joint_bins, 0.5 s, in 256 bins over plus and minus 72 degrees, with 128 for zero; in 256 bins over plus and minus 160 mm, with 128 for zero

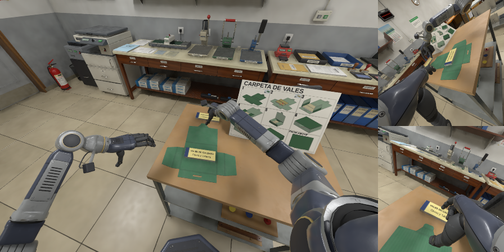R joints 39 61 -71 72 32 -53 59, 693 -208 67, 26 27 -93, 93 -34 16, 51, tips 15 1 125, 15 92 126, 6 43 74, -10 40 66, -21 39 60. L joints 61 48 -67 94 87 -77 -51, 476 160 76, 8 -23 -97, -33 91 -24, 96, tips 15 36 107, 21 -130 107, 4 -130 109, -13 -131 105, -31 -125 83. Torso joints 502. Base. Camera 115 -12 587, 70 -10 -70, -14 -99 0

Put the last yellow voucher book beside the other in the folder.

108 138 135 82 152 141 106 135 128 128 128 128 128 128 128 128 128 128 128 128 128 128 128 128 128 128 128 128 128 128 255 128 128 128 128 128 128 128 128 128 128 128 128 128 128 128 128 128 128 128
